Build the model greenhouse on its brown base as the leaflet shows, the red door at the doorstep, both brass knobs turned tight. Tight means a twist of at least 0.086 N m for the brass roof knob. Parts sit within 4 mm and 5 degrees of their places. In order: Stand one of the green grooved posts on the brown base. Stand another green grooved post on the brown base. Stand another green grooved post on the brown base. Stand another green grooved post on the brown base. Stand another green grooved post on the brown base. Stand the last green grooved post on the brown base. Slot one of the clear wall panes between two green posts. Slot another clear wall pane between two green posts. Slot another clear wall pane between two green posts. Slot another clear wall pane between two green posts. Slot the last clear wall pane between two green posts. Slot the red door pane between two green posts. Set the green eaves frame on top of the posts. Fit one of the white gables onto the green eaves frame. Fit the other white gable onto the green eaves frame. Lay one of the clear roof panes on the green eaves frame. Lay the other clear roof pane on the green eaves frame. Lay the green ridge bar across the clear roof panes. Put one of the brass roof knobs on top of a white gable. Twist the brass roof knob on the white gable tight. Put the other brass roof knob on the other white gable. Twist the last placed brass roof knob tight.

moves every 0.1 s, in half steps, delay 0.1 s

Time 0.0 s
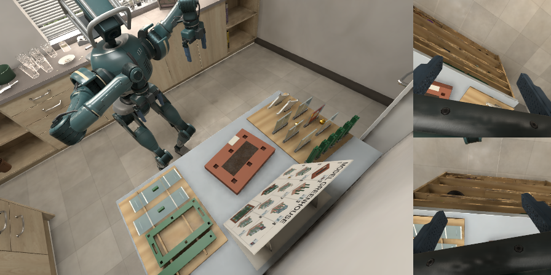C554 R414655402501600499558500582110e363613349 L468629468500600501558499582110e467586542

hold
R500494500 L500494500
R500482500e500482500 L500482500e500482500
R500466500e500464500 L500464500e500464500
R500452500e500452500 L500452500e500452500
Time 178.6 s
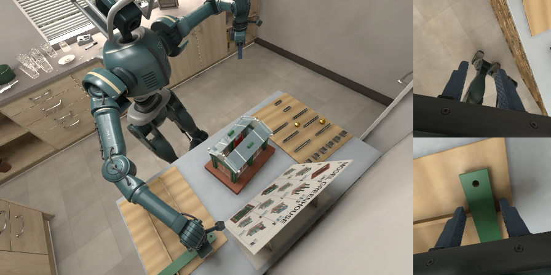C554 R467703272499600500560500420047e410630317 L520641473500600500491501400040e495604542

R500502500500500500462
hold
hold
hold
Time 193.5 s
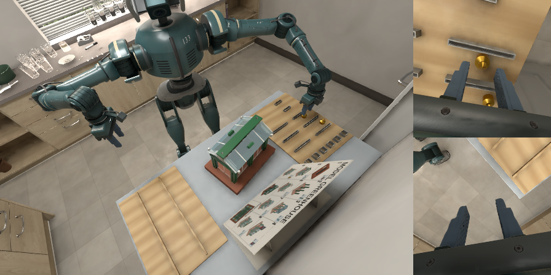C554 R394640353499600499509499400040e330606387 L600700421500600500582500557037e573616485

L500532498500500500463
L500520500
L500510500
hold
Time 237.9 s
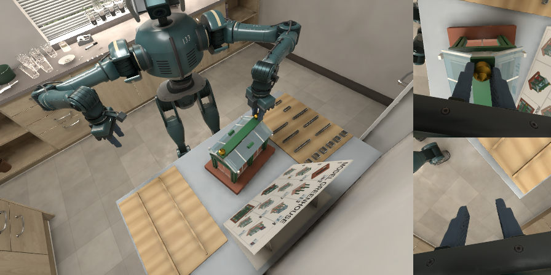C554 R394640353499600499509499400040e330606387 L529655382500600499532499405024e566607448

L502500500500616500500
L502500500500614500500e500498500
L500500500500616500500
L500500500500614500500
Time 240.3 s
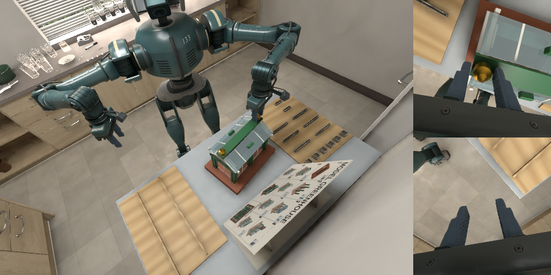C554 R394640353499600499509499400040e330606387 L529655382500600500444500417033e566608448

L500498500500386500500
L500498500502382500500
L500500500502382500500
L500500498500384500500
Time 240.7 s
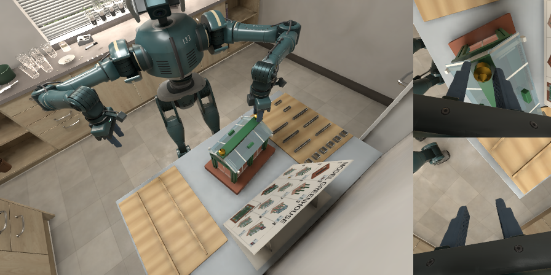C554 R394640353499600499509499400040e330606387 L529655382500600500524500403033e566607448

L500500500500384500500e500496500
L500500500500384500500
L500500500500384500500
L500502500500384500500e500492502
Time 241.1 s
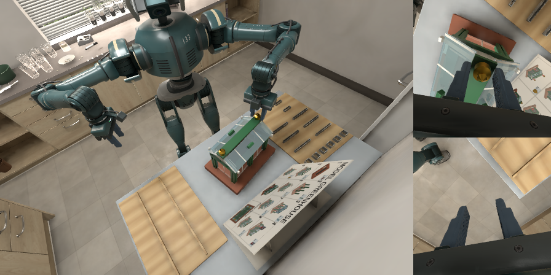C554 R394640353499600499509499400040e330605387 L529655382500600500588500453033e566607447

L500500500500384500500
L500498500502384500500
L500500500502384500500
L500502500500384500500
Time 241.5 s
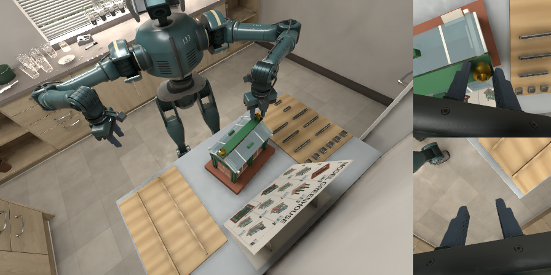C554 R394640353499600499509499400040e330606387 L529655382500600501590500543033e566606447

L500500500500384500500e500494502
L500500500500384500500
L500500500500384500500
L500500500500384500500
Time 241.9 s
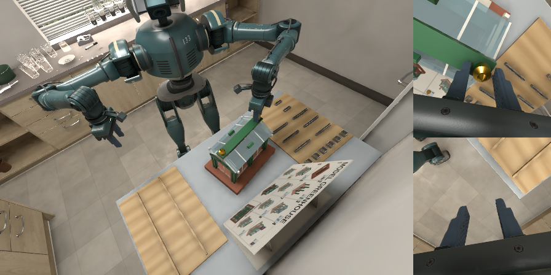C554 R394640353499600499509499400040e330606387 L529655382500600501538500592033e566605447

L500500500500384500500e500492502
L500500500500384500500
L500498500500434500487
L500500500500522500500
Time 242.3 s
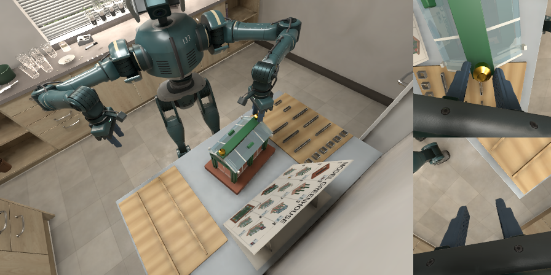C554 R394640353499600499509499400040e330606387 L529655382500600500460500592033e566604448

L500500500500590500500
L498500500500614500500
L500500500500616500500e500500500
L500500500500618500500
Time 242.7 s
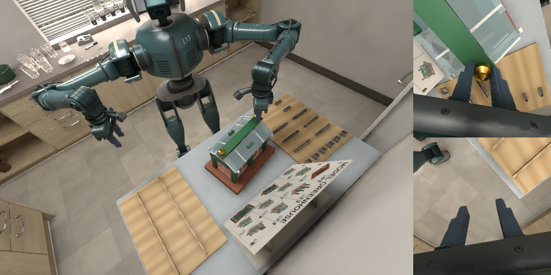C554 R394640353499600499509499400040e330606387 L529655382500600500529500596025e566605447

L500500500500616500500
L500500500500616500500
L500500500500616500500e500498500
L500500500500616500500
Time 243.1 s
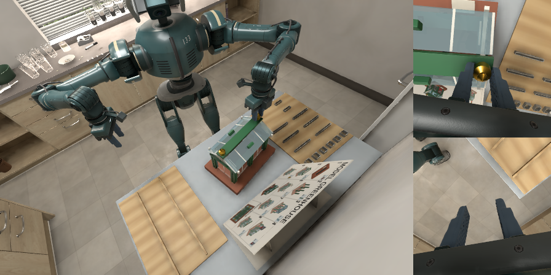C554 R394640353499600499509499400040e330606387 L529655382500600500591500542025e566606447

L500500500500614500500
L500500502500616500500
L500500502500616500500e500502500
L500500500500616500500
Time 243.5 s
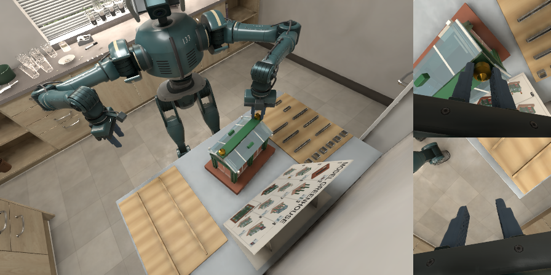C554 R394640353499600499509499400040e330606387 L529655382500600500592500462025e566607447

L500500500500618500500
L500500500500616500500e500500500
L500500500500616500500
L500500500502614500500
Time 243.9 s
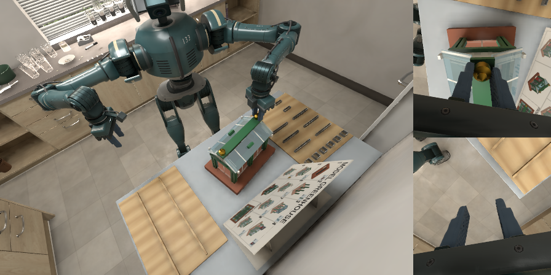C554 R394640353499600499509499400040e330606387 L529655382501600500543499410025e566607448

L500500500502616500500e500500500
L500500500500616502500
L500500500500618502500
L500500500500618500500e500502500
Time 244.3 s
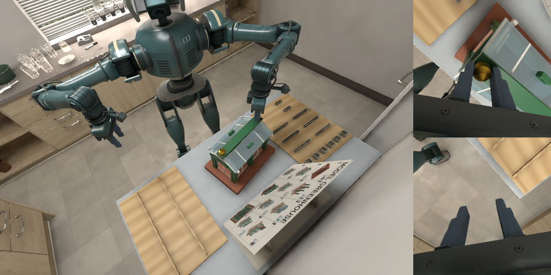C554 R394640353499600499509499400040e330606387 L529655382500600500453500412025e566608447

L500500500500618500500
L500500500500616500500
L500500500500616500500e500500500
L500500500500616500500
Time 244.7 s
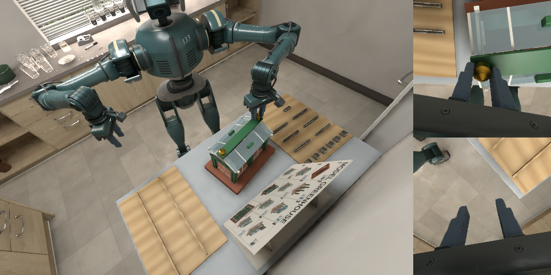C554 R394640353499600499509499400040e330606387 L529655382500600500403500477025e566608447

L500500500500590500500
L500500500500548500500
hold
hold
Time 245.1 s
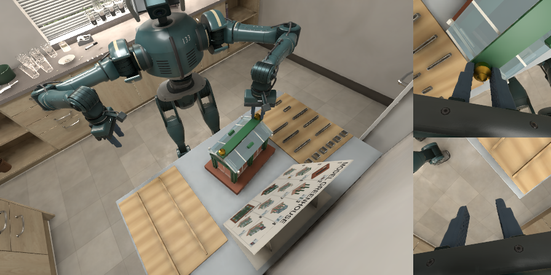C554 R394640353499600499509499400040e330606387 L529655382500600500402500518025e566608447

hold
L500500500500500502510
L500500500500500502509
hold
hold
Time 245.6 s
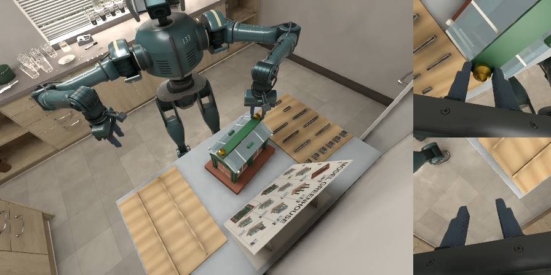C554 R394640353499600499509499400040e330606387 L529655382499600500402499518034e566608447

L500500500500474498500
L500500500500430498500e500496500
L500500500498396500500
L500500500498386500500e500494502
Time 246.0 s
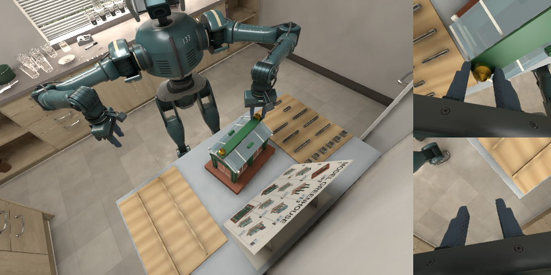C554 R394640353499600499509499400040e330605387 L529655382500600500401500486034e566608448

L500500500500384500500
L500498498500384500500
L500500498500384500500
L500502500500384500500e498494496
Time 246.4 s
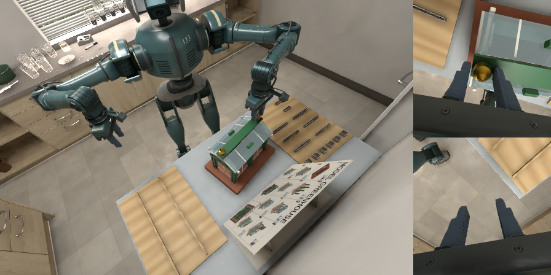C554 R394640353499600499509499400040e330606387 L529655382500600499435500424034e566608448

L500500500500384500500
L500498500500382500500
L500500502500384500500
L500500500500386500500e498494496
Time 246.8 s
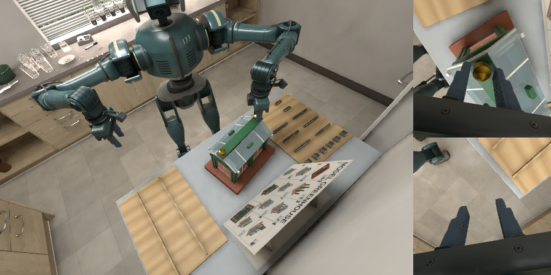C554 R394640353499600499509499400040e330606387 L529655382501600500524500403034e566607447

L500500500500384500500
L500500500500384500500
L500500500500382500500
L502500500500382500500e498494496
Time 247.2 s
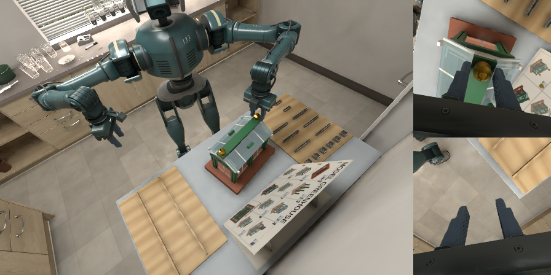C554 R394640353499600499509499400040e330606387 L529655382501600500582499443034e566607447

L500500500500384500500
L500500500500382500500
L500500502500384500500
L500500500500384500500e500492502
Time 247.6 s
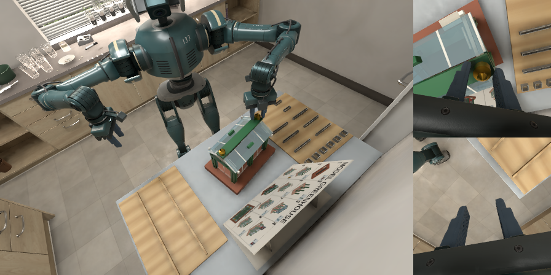C554 R394640353499600499509499400040e330606387 L529655382501600501594499534034e566606447

L500500500500384500500
L500500500500382500500
L500500500500382500500
L500500500500386500500
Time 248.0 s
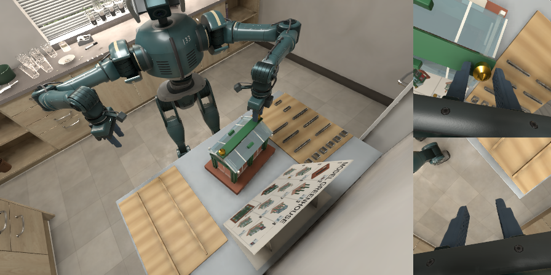C554 R394640353499600499509499400040e330606387 L529655382500600501547499588034e566606447

L500500500500386500500e500496500
L500500500500384498500
L500500500500432498487
L498500500500522500500
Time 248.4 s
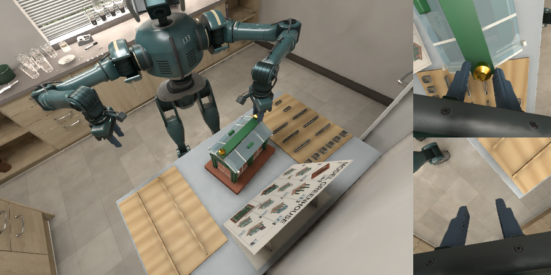C554 R394640353499600499509499400040e330606387 L529655382500600501467499594034e566605447

L500500500500590502500e500500500
L500500500500614502500
L500500500500618500500
L500500500500618500500e500502500
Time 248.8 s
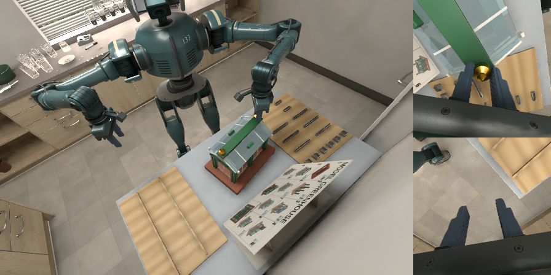C554 R394640353499600499509499400040e330606387 L529655382500600501508499600025e566605447

L500500500500618500500
L500500500500616500500
L500500500500616500500e500500500
L500500500502614500500
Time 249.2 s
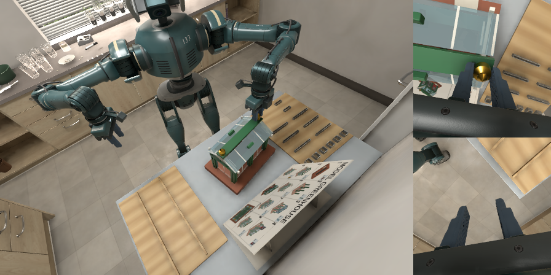C554 R394640353499600499509499400040e330606387 L529655382501600500580499560025e566606447

L500500500502614500500
L500500500500616500500
L500500500500618500500e500500500
L500500500500616500500
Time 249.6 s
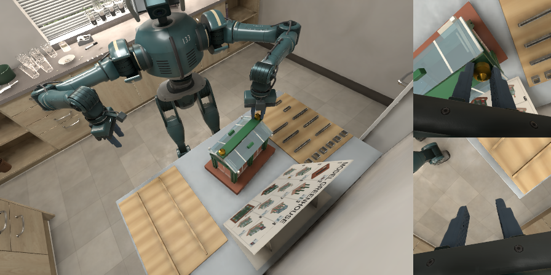C554 R394640353499600499509499400040e330606387 L529655382501600500596499471025e566607447

L500500500500616500500
L500500500500616500500e500496502
L500500500500616500500
L500498500500616500500
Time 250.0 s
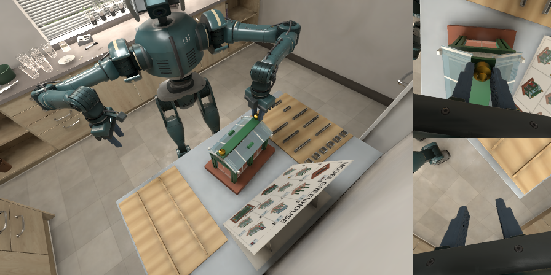C554 R394640353499600499509499400040e330606387 L529655382501600500543499410025e566607447

L500498500500616500500
L500500500502616500500
L500498500502618500500e500496500
L500498500500616500500
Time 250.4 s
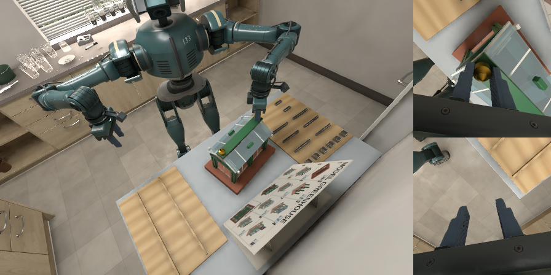C554 R394640353499600499509499400040e330606387 L529655382501600500462500408025e566607447

L500498500500616502500
L500500500500616500500
L500500500500618500500e500502500
L500498500500616500500
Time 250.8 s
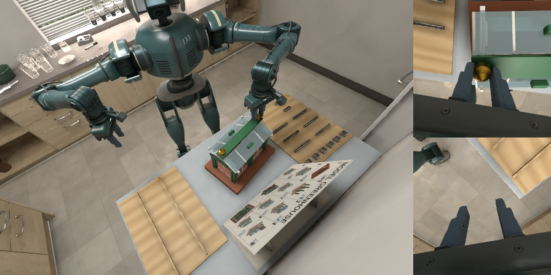C554 R394640353499600499509499400040e330606387 L529655382500600500410500457025e566608447

L500498500500590500500
L500500500500548500500
hold
hold
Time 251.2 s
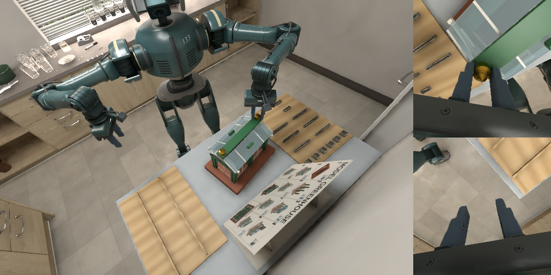C554 R394640353499600499509499400040e330606387 L529656382500600500402500518025e566608447

hold
L500498500500500500510
L500498500500500500509
hold
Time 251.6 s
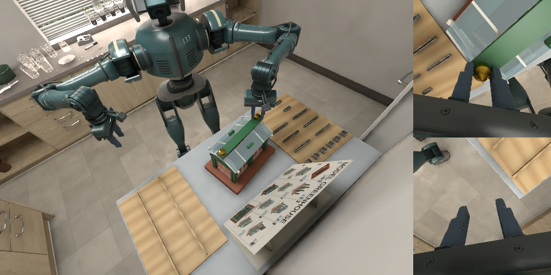C554 R394640353499600499509499400040e330606387 L529655382500600500402500518030e566608447

hold
L500500500500474500500
L500500500500430500500e500492502
L500500500500398500500
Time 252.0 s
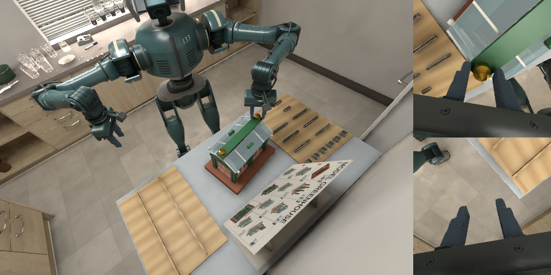C554 R394640353499600499509499400040e330606387 L529655382500600500401500512034e566608447

L500500500500386500500
L500500500500384502500
L500500500500382502500e500498500
L500500500502384500500
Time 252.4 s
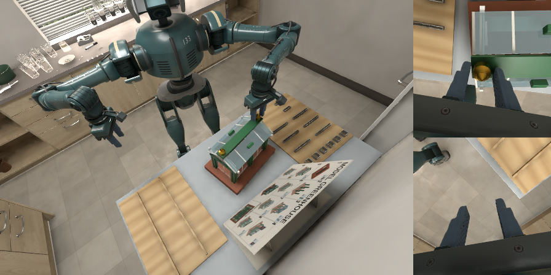C554 R394640353499600499509499400040e330606387 L529655382500600500421499439034e566608448

L500500500502384500500
L500502500500384500500e500498500
L500500500500382500500
L500500500500382500500
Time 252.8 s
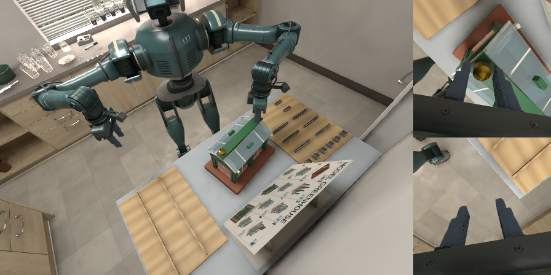C554 R394640353499600499509499400040e330606387 L529655382500600500492500400034e566607448

L500500500500382500500e500494502
L500500500500384500500
L500500500500384500500
L500500500500384500500
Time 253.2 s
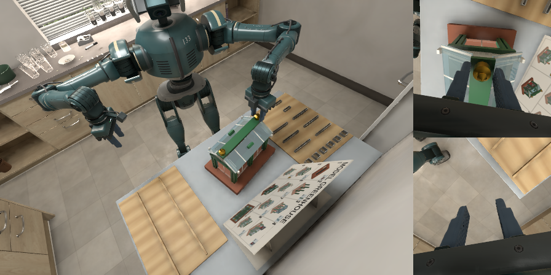C554 R394640353499600499509499400040e330606387 L529655382500600499569499428034e566607448

L500500500500384500500e500496500
L500500500500386502500
L500500500500384502500
L500500502500382502500e500494502
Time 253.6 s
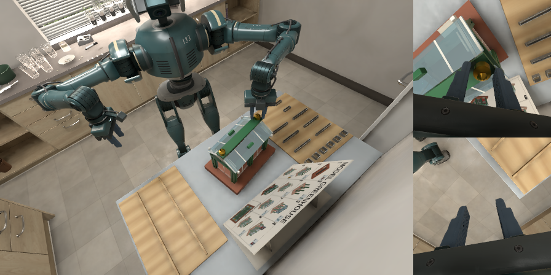C554 R394640353499600499509499400040e330606387 L529655382500600499600500502034e566606448

L500500500500384500500
L500500500500384500500
L500500500500384500500
L500500500500384500500
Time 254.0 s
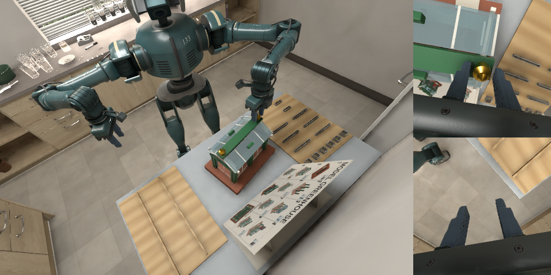C554 R394640353499600499509499400040e330606387 L529655382500600499565500576034e566606448

L500500500500382502500e500496500
L500500500500382502500
L500500500500384500500
L500500500500434500487
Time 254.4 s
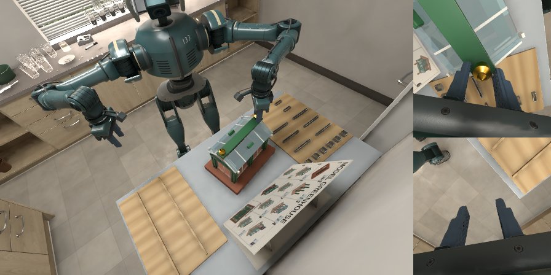C554 R394640353499600499509499400040e330606387 L529655382500600500477500597034e566605448

L500500500500522500500e500492502
L500500500500590500500
L500500500500612500500
L500500500500616500500
